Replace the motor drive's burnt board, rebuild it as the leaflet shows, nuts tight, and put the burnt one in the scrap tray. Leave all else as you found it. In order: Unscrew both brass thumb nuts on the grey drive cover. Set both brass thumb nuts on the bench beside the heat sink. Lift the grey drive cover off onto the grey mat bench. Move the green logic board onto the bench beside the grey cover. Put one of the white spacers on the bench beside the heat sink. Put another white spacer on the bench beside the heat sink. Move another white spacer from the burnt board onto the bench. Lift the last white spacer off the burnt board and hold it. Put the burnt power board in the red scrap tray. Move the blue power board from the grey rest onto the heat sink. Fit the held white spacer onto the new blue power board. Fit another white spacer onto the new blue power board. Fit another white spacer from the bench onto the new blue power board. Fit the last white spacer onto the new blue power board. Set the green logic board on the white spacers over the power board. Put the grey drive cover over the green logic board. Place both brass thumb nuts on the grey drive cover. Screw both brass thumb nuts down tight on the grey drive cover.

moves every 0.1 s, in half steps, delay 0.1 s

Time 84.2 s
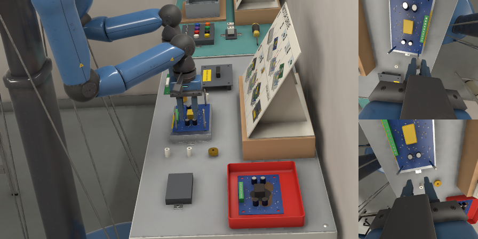C529 R492729647500600501600500494031e424673606 L484721696500600500400500507014e407670715

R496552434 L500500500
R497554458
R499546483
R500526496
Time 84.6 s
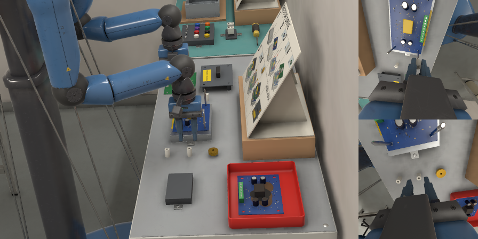C529 R491739633500600501600500494031e418673602 L484721696500600500400500507014e407670715

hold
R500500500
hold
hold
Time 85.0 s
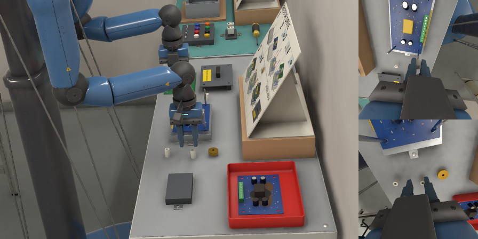C529 R491743632500600500600500494031e418673602 L484722696500600500400500507014e407670715

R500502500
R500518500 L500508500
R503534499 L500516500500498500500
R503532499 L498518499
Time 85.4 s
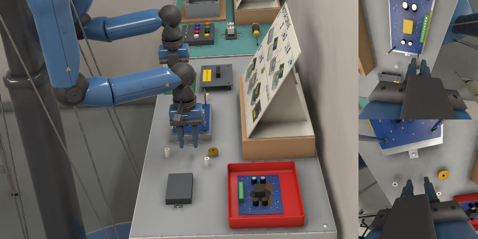C529 R491744632500600500600500494031e418673602 L484722696500600500400500507014e407670715

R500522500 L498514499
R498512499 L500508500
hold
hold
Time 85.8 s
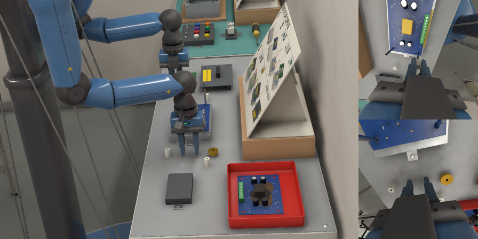C529 R491750632500600500600500494031e419673603 L484725696500600500400500506014e406670715

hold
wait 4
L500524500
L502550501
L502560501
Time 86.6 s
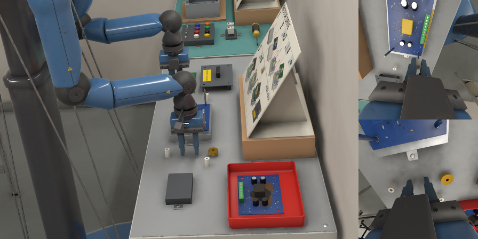C529 R491750632500600500600500494031e419673603 L484728696500600500400500506014e406670715

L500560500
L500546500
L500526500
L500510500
